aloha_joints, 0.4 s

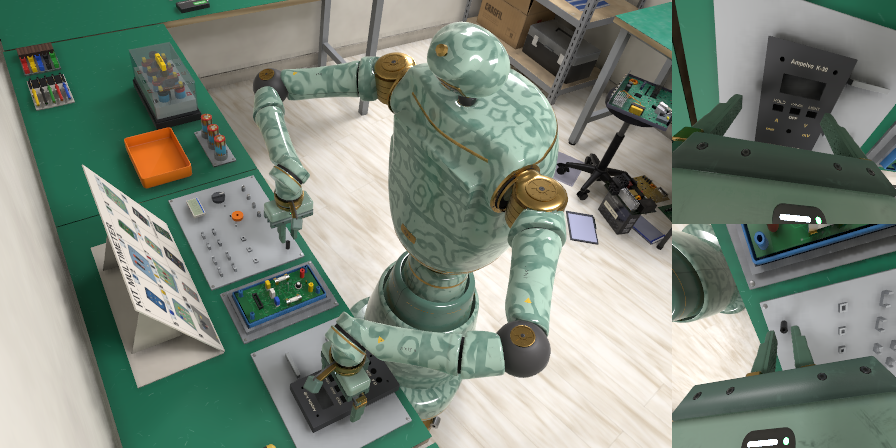R joints 84 42 -92 118 105 -101 21, 412 -155 854, 0 0 -100, 100 -5 0, 21. L joints 91 48 -98 95 110 -91 72, 514 268 855, 0 0 -100, -4 -100 0, 110. Torso joints 290. Base. Camera 881 688 1953, -40 -55 -73, -85 52 8
[1.592, 0.842, -1.710, 1.654, 1.928, -1.595, 1.264, 1.00, 1.459, 0.728, -1.614, 2.053, 1.835, -1.770, 0.370, 0.19, 0.290, 0.000, 0.000, 0.000]

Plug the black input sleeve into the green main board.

[1.592, 0.841, -1.710, 1.653, 1.928, -1.594, 1.264, 1.00, 1.437, 0.723, -1.617, 2.044, 1.804, -1.757, 0.359, 0.19, 0.290, 0.000, 0.000, 0.000]
